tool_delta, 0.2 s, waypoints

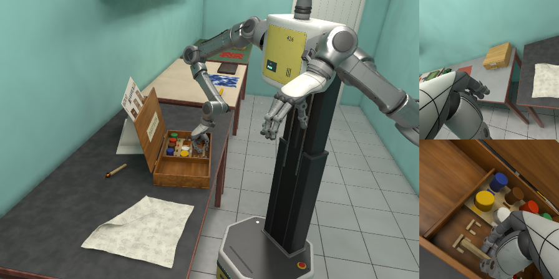R 16 841 1501, 35 94 4, -94 35 2, 9, tips 16 37 134, 26 62 135, 7 62 135, -11 47 60. L 214 349 764, 0 100 0, 86 0 51, 104, tips 9 10 133, 25 -112 135, 7 -113 135, -11 -113 131. Base. Camera 868, 3 46 89, 100 -6 0

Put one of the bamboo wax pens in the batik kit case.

R500500500500500500491t499510497i499495498m500495498r500499500 L500500500500500500500 B500500500
